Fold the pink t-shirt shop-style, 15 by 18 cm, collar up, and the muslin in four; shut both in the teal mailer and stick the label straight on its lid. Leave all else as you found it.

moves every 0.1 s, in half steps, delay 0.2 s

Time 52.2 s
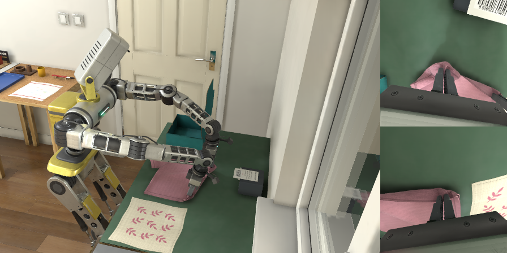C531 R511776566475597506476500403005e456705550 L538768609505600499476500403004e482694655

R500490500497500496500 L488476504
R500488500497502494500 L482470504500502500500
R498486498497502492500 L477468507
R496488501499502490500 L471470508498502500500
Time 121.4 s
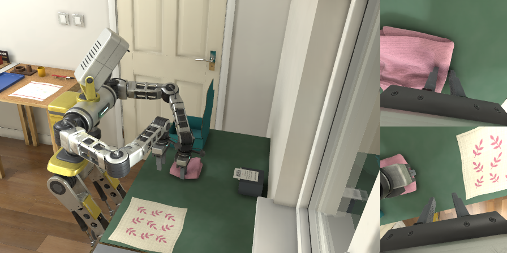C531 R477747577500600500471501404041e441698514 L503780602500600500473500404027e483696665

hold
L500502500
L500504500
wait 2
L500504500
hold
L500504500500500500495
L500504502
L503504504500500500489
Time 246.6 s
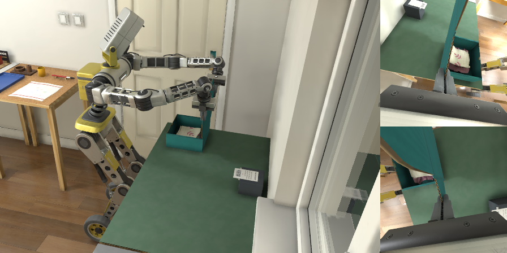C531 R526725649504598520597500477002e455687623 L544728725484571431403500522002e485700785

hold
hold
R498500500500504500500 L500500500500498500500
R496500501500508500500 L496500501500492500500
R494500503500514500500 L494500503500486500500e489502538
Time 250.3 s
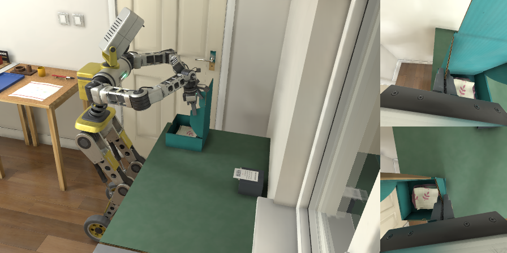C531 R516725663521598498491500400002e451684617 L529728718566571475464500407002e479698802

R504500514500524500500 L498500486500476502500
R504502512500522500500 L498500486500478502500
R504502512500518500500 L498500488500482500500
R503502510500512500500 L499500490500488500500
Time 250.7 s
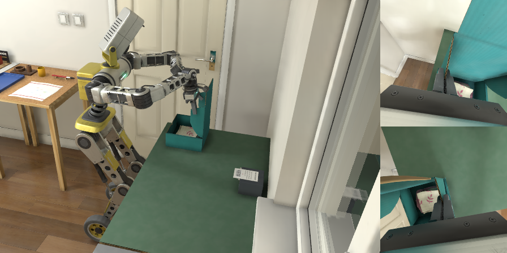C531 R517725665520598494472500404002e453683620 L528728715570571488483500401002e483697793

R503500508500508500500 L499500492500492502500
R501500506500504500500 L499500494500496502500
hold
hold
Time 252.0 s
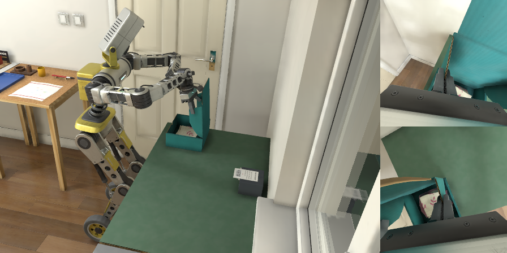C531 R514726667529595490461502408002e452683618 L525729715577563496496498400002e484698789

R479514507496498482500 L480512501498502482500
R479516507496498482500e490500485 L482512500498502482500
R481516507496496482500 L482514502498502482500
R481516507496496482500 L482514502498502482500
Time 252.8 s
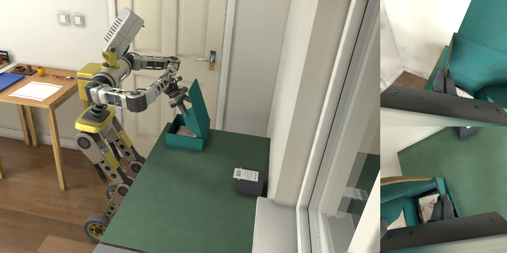C531 R506731669553583484462506408002e448684612 L518735716591540491493494400002e483706791

R482520504494494485500 L486516502500506482500
R484520504492494485500 L486516504500506484500
R484520502492492485500 L488516504502506484500
R486520502492492485500e500508500 L488516504502508482500e496508503
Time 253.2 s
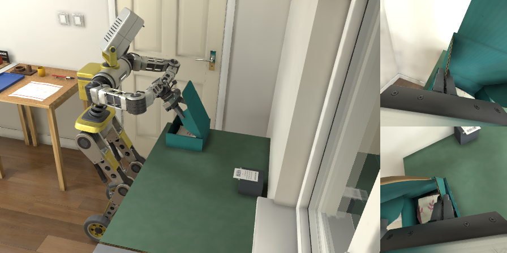C531 R502735670563575482464508407002e447687611 L515738717595528489491492401003e482710792

R486520502492492485500e503508504 L488518504502508482500
R488520504492492485500 L488518504502506484500
R488520502492494487500 L490516501502506486500
R490516501492494489500 L492514501502506486500
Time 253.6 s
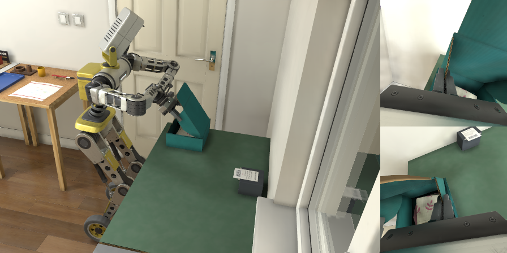C531 R499738670573566481469506405002e447689610 L512741719598515485486493401003e481713792

R492514503495496491500 L494512501503504490500
R496510503495496495500 L496508501501502492500
R498506502 L498504498501502496500
hold
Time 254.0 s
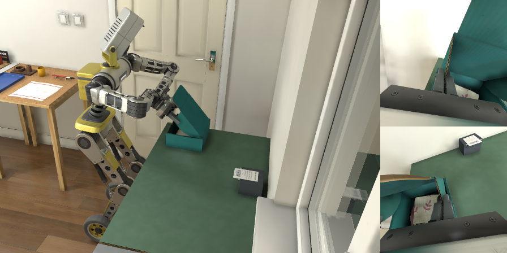C531 R497742670579559480472505404002e448692611 L510745719598505482482495402003e480716793

hold
R500502500496496501500 L502500498504504499500
R500502498494492501510 L502500500508508499500
R500502498492492501500 L502500502508508499500
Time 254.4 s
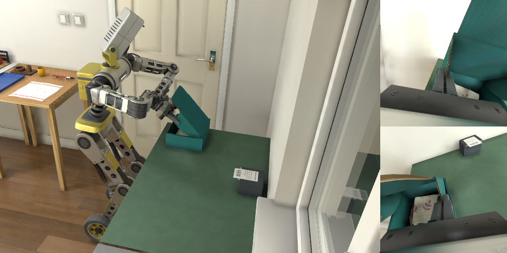C531 R496742670579557480473504404002e448692611 L510745720598504482482495402003e480717792

R500502498494494501500 L503500504506506497500
L500500502504502497500
R502500498
hold
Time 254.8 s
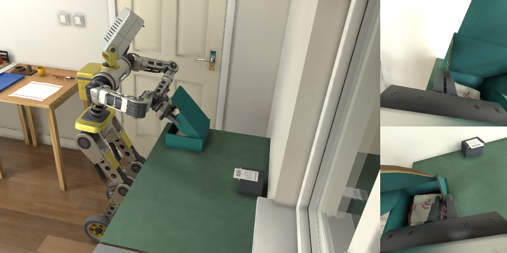C531 R496743670580557482477500403012e448692610 L510745720597504477477500403002e479715795

hold
hold
R492494503
R484488504
R473482508
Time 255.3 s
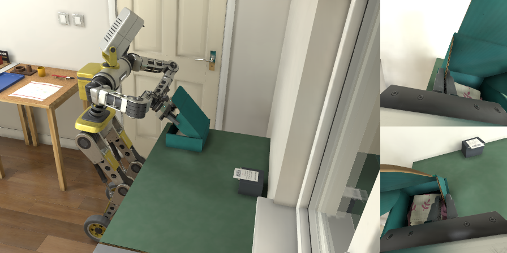C531 R496743669580557482478500403012e447691610 L510745720597504477477500403002e479715795

R465476509498498502500e503480506
R469476506497496506500
R475478497493492511500
R480486483490490517500
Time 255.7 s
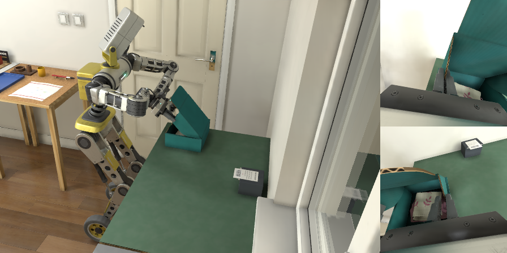C531 R490738671580558482479499402012e448689611 L510745720597504476476500403002e479714795

R482490472489486522503
R486492468489486524500
R485490466489486524500
R490488471487484522500
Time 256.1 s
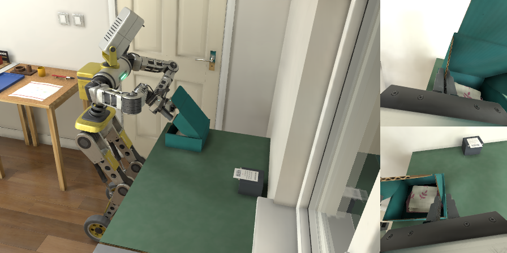C531 R486735667573567484488490401015e443684606 L510745720597504477477500403002e479714795

R493486479486480520503
R496482484488478518500
R496480484488478516503
R498478484488478514500
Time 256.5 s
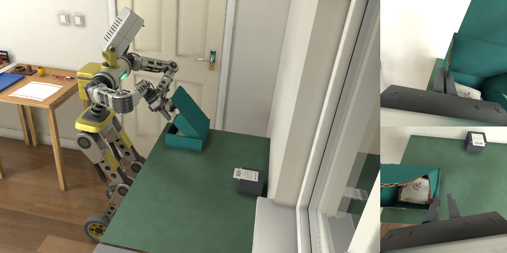C531 R484732661563576487504480402018e434680600 L510745720597504477477500403002e479714795

R498476486486478514503
R500474488486478514500
R502474488488476514500e479478497
R502474488488476516500e484480498
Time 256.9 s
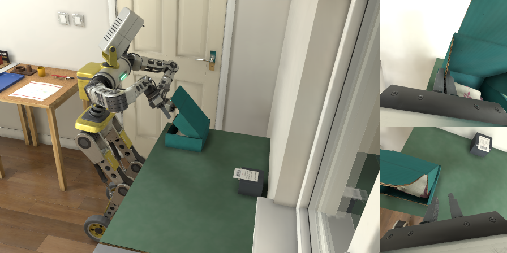C531 R483727658557582489522472407024e428677597 L510745720597504477477500403002e479714795

R503472490486478516505
R503472494486478514500
R505474495488476514504
R506474497490476513500
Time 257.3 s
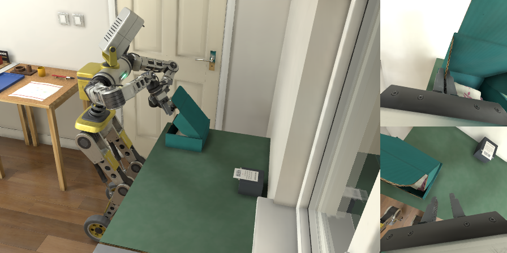C531 R484721656549587490541467415029e425673596 L510745720597504477477500403002e479714795

R508472503490476513505
R511470511489474511500
R517468520491474511506
R520468526491474511500
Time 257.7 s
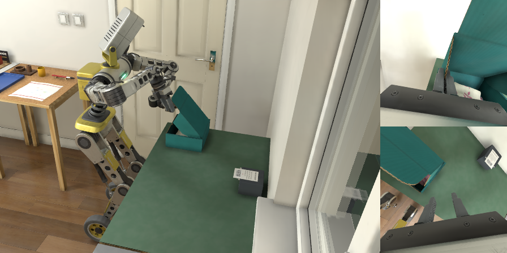C531 R485716656542590491559466427038e426670598 L510745720597504477477500403002e479715795

R522468531491474511505
R523470537491474511500
R525474539491474511505
R525480539491474511500e532480544
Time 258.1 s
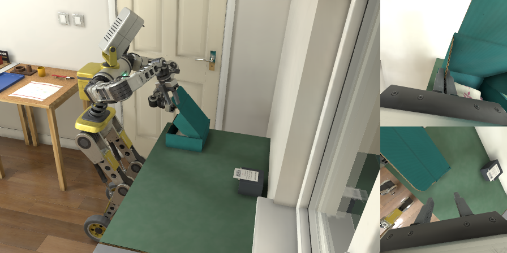C531 R489709662535593493575467442049e432666603 L510745720597504477477500403002e479715795

R524486541493474509503
R522492542495478507500
R522500542495484505500
R524504543496488503500
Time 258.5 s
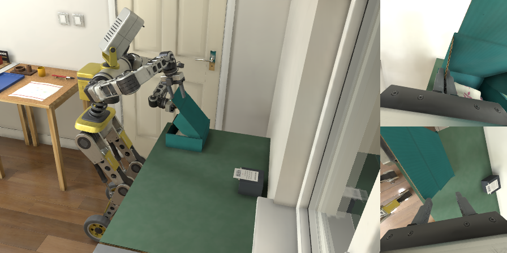C531 R494705671529595494587471460057e439662613 L510745720597504477477500403002e479715795

R524506547496488503503
R525510551498488502500
R525512553498488502500
R523514551498490502500e524500547
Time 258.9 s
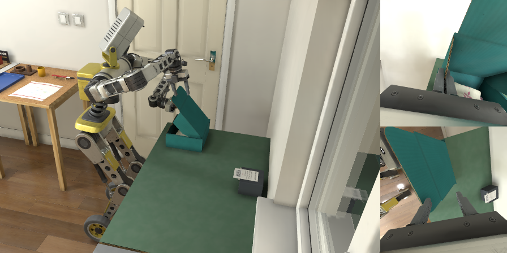C531 R499706680527596494591472470060e446662622 L510745720597504477477500403002e479715795

R518516546498492502500
R515514534498494500500
R511510523498496500500
R506504511500498500500
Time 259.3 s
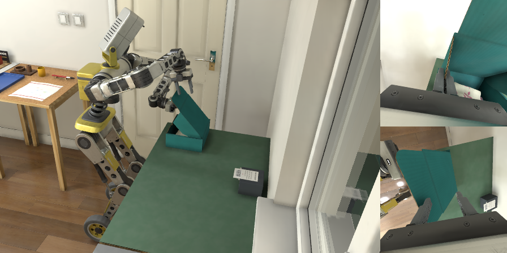C531 R504709691525597494594474477060e452663632 L510745720597504477477500403002e479715795

R501502504
hold
R500500500
hold
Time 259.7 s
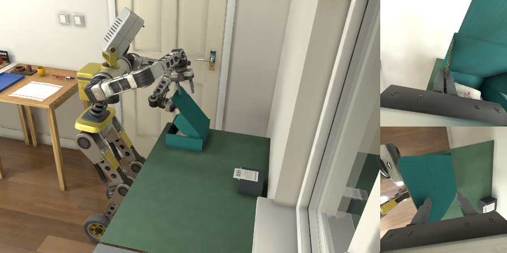C531 R505710693526597494594474478060e453663635 L510745720597504477477500403002e479715795

R498502500
R492506501
R490510501
R490512501
R488512504
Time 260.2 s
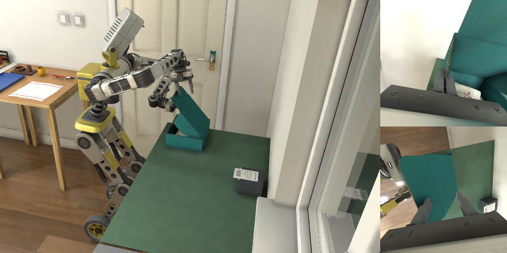C531 R504710693526596494594474478060e453664635 L510745720597504477477500403002e479715795

R488512504
R486514504
R486516504
R486520504
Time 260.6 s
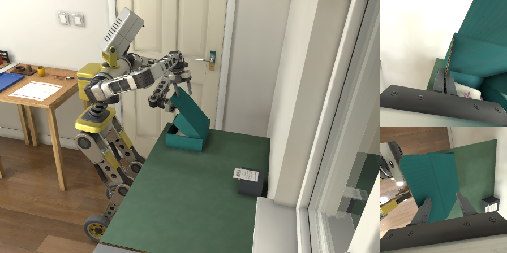C531 R502713694526596494594474478060e453664634 L510745720597504477477500403002e479715795

R488522504
R490524501
R492526501
R494526501
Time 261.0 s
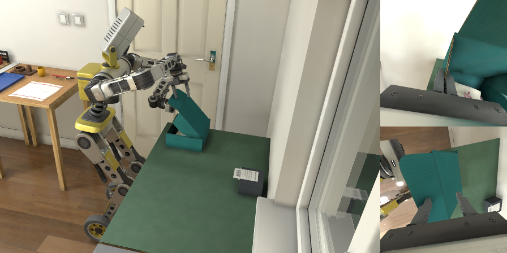C531 R499716695526596494594474478060e453665633 L510745720597503477477501403003e479715795

R496526501e502504500
R500526500
R502524500
R502522500
